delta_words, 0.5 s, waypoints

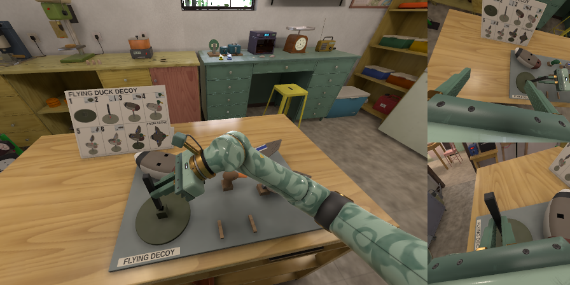R -140 340 221, -85 50 -15, -17 0 98, 12. L -402 108 97, -2 75 66, 100 -5 8, 110. Base. Head -9 40. Camera 485, 0 64 77, 100 0 0

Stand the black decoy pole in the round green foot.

R right 2 down 9 away 1 close 12 L right 0 B500500500 E501500
